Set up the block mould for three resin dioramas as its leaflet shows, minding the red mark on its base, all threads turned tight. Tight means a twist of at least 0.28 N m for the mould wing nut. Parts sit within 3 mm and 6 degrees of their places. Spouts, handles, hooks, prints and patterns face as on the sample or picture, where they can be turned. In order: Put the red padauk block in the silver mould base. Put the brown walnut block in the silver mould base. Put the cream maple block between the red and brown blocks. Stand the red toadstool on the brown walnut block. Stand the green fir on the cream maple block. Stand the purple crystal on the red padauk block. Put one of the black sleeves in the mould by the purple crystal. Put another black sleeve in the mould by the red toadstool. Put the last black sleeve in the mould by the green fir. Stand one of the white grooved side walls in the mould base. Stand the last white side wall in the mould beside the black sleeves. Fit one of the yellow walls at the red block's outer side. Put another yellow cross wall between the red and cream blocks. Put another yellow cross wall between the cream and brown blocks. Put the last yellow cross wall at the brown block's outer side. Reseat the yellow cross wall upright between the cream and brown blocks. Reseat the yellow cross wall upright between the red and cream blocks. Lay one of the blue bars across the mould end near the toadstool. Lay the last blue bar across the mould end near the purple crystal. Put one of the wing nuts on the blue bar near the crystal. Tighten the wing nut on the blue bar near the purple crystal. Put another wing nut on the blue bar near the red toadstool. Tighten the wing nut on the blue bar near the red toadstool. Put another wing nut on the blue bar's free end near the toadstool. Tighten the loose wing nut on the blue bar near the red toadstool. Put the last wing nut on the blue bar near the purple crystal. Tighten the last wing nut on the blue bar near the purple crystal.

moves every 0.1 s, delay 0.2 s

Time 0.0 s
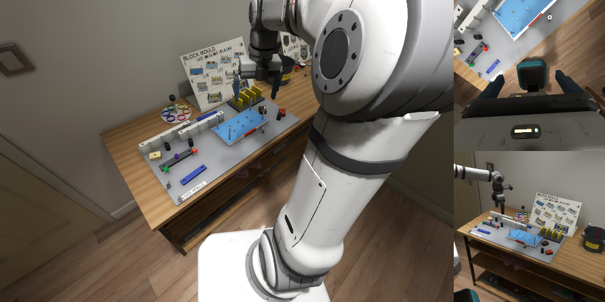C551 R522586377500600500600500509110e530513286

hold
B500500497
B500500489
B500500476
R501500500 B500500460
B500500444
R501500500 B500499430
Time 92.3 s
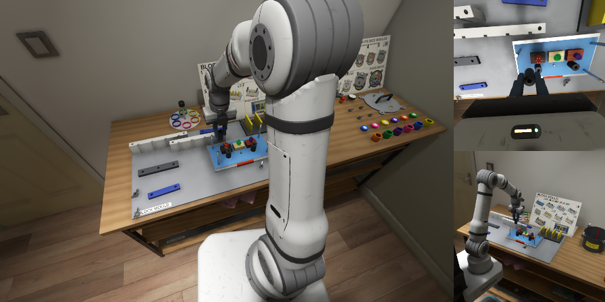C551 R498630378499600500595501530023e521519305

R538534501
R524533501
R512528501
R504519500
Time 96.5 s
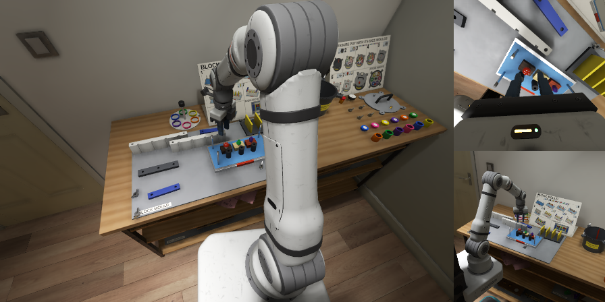C551 R491632389501600500538500592034e515525316

R466518514500464501500
R476533509501474501500
R488534505501486500500
R496524502
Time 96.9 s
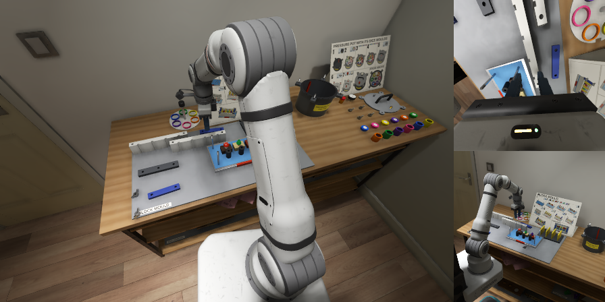C551 R475636396500600499480501598034e507532324

R500513500
R501504499
hold
hold
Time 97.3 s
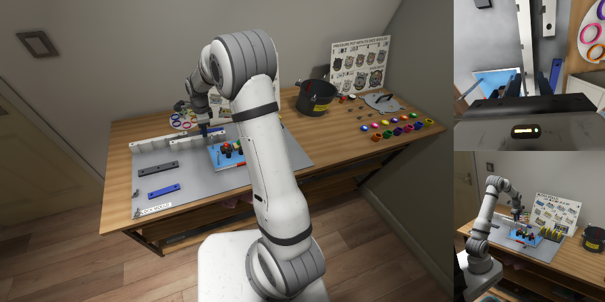C551 R473645397501600500472500596034e505535327

hold
R500500500
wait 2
R500504500
R499509500
R499515500
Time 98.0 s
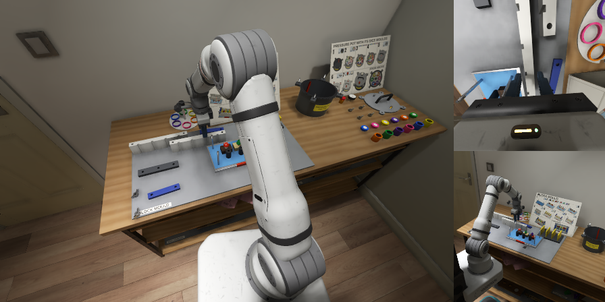C551 R473646397500600500473500596034e505535327

R500518500
R500516499
R500512499
R500506500
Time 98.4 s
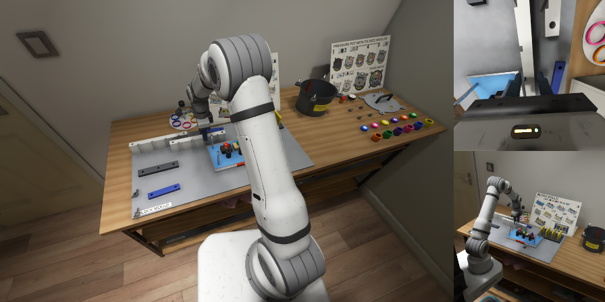C551 R473652397500600500473500596034e504537329

hold
hold
R500500500500500501478
hold
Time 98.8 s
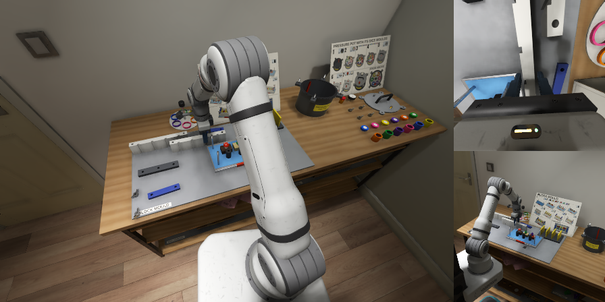C551 R473654397500600500473500596034e503539330

hold
hold
hold
hold
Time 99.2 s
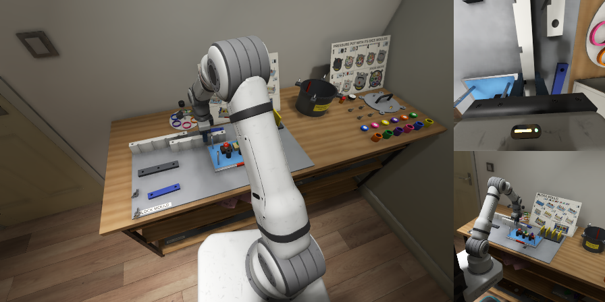C551 R473654397500600500473500596022e504538330

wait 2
R501492500
R502483500
R508469500
R515459500
R524455500
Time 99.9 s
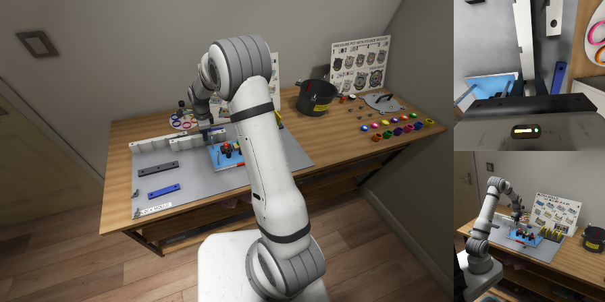C551 R473651397500600500473500596022e504537329

R531456500499499500500
R535459500
R538461500
R542468499500499500500
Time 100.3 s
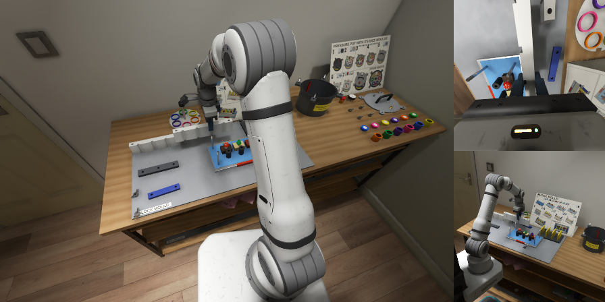C551 R484632397500600500472500596022e514528320

R547476500
R550488500500499500500
R548498500
R536505500
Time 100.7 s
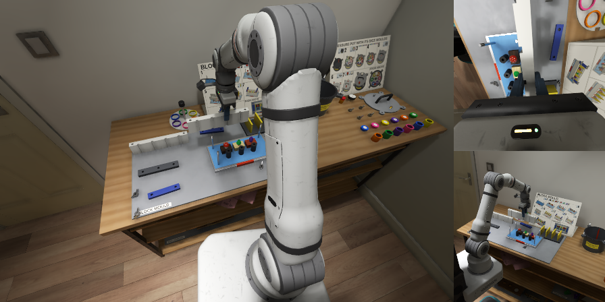C551 R500621397500600500471500596022e521524315

R523509500
R511510500500499500500
R505508500
R501504500
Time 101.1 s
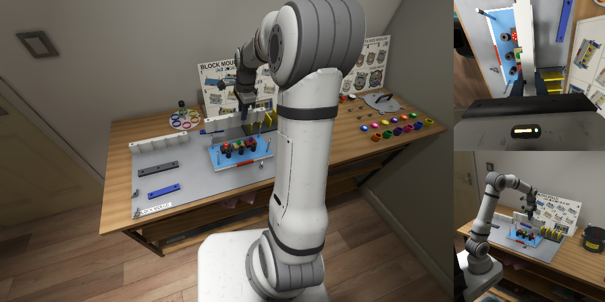C551 R516623396500600500470500596022e527523314

hold
R499500499
hold
R500499500
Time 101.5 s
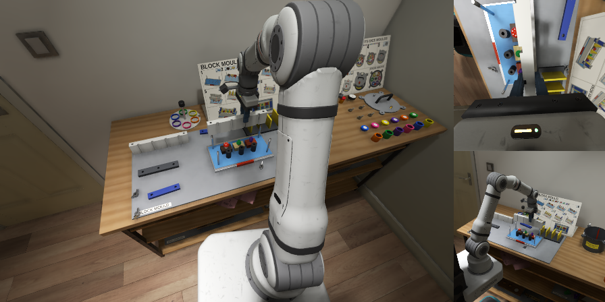C551 R517625397500600500470500595022e527523315

hold
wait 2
R500500499
R500502499
R501504499501500500500
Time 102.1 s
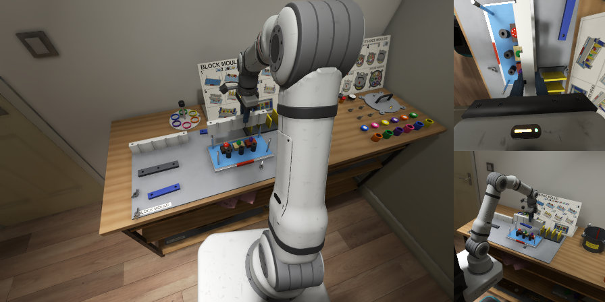C551 R517625397500600500470500595022e527523315

R501505499
R500504499
R500504500
R500504500
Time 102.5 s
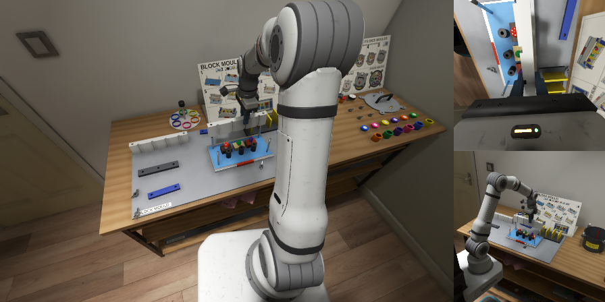C551 R517627396500600501470499595022e527523315

hold
hold
hold
R500505500
R500512499
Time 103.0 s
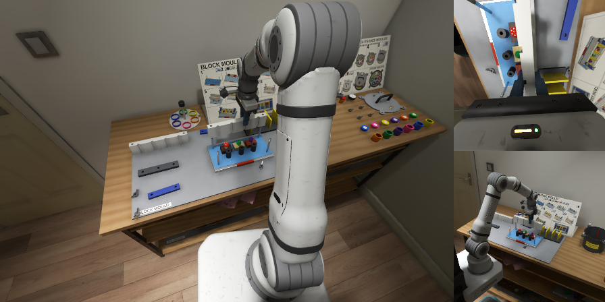C551 R517628396500600501470499595022e527524316

R500520499
R500524499
R500527500500500500500
R500527500
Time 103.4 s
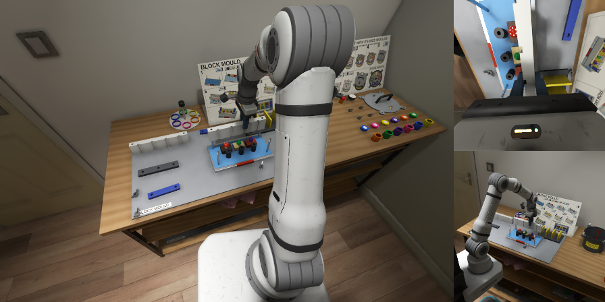C551 R517636396500600501470499595022e526526319

R500524499
R500521499
R500514500
R500509500
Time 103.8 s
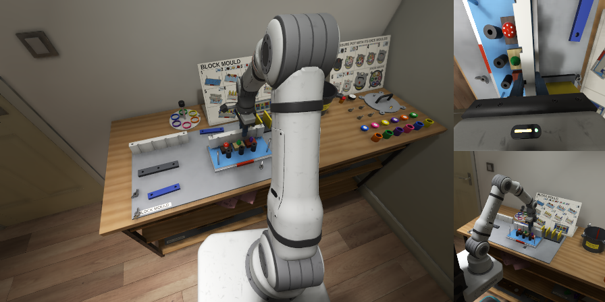C551 R517647396500600501470499595022e526529325

hold
R501500499
hold
hold
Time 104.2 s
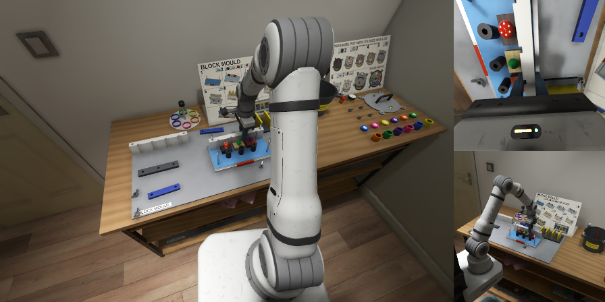C551 R517649396500600501470499595022e526530326

R500501500500500499510
R500501500500500499507
hold
hold
hold
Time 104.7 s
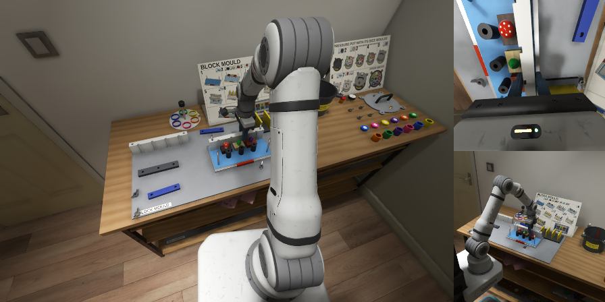C551 R517650396500600500470500595029e526530326

hold
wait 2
R500492500
R500482500
R499469500
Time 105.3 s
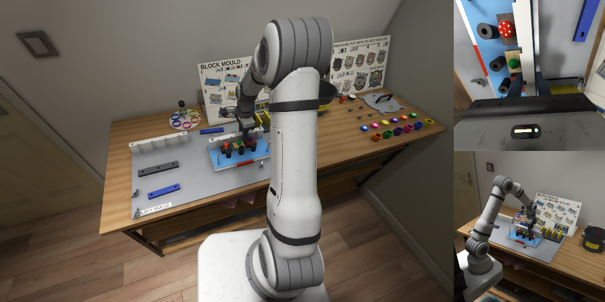C551 R517649396500600500470500595029e525530326

R495462500
R482464500
R468473499500500500505
R455487499
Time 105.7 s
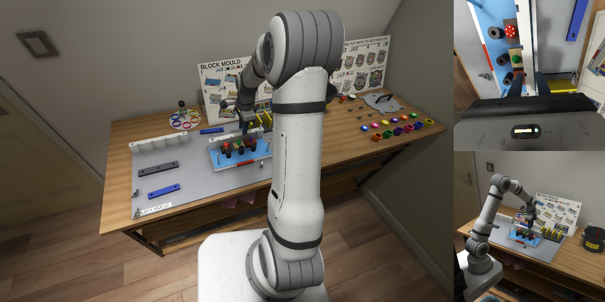C551 R515636396500600501470499595029e525525319

R449499499
R446505499
R446506499
R446504499
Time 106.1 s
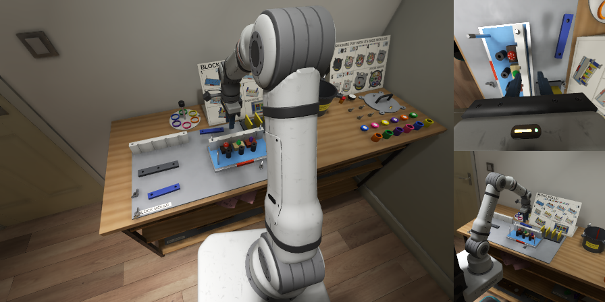C551 R499631396501600501470499595034e519526318

R446504499499501501500
R446505499
R446506499
R446507498
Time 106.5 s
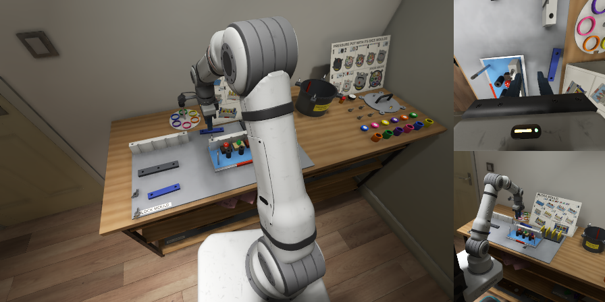C551 R473634396500600500471500596034e506531322

R446507499
R446507499
R446508499
R449511499
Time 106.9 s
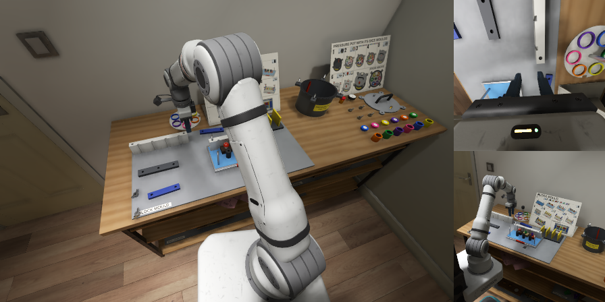C551 R451637395500600500471500596034e494539326

R455514499
R470516499
R484515499
R495509500
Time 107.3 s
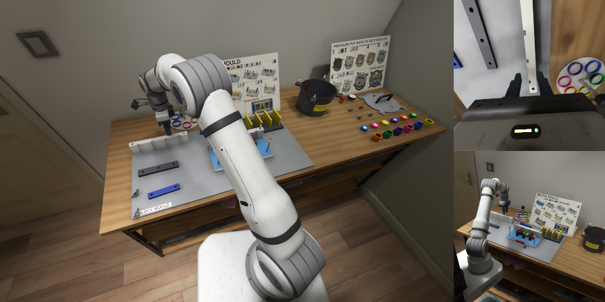C551 R430642395500600500471500596034e483548328

hold
hold
hold
hold
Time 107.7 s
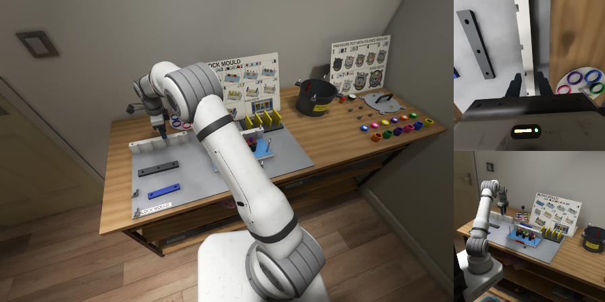C551 R428645395500600500471500596034e482550329

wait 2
R500504500
R500509500
R500515499
R500518499
R500517499
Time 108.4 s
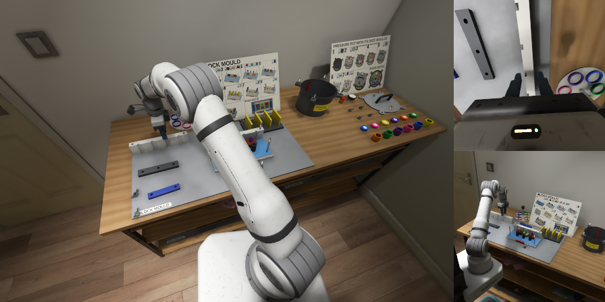C551 R428648395500600500471500596034e482551330

R500512500
R500506500
hold
hold
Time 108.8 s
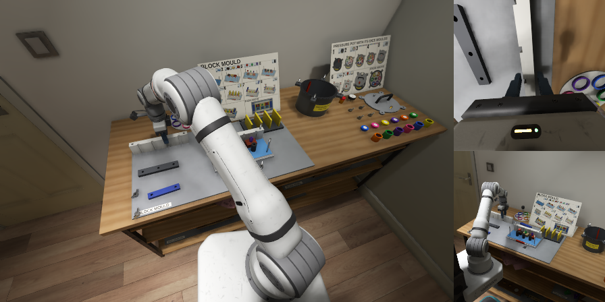C551 R428654395500600500471500596034e481553331

R500499500500500500478
hold
hold
hold
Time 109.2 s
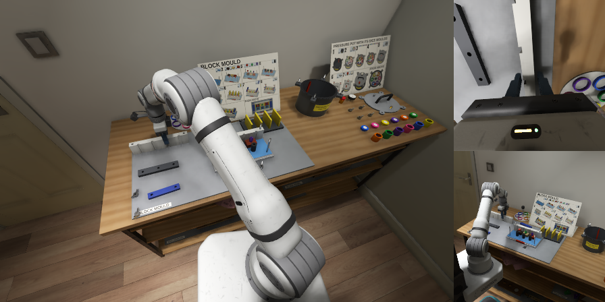C551 R428654395500600500471500596028e481553331

hold
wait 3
R502493499500502500500
R505485498500506500500
R514477496500515500500
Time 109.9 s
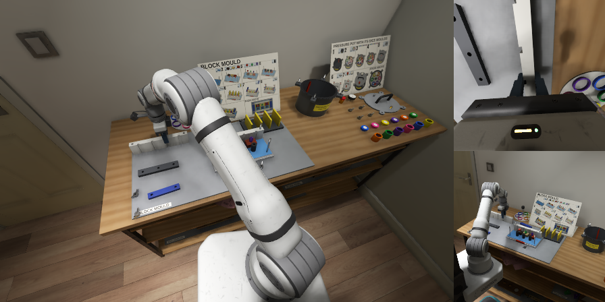C551 R428654395500600500471500596022e481553331

R522474493500524500500
R527476492500529500500
R529480491500531500500
R529482491499531500500
